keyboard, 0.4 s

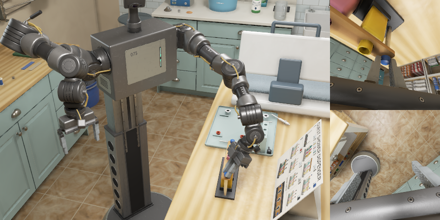R -314 823 1102, 0 100 0, -80 0 -60, 110. L 229 1094 1242, -48 87 -13, 27 0 -96, 19. Base. Camera 1230, -1 53 85, 100 3 0

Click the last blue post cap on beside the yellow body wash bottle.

L> d1 f5 x10
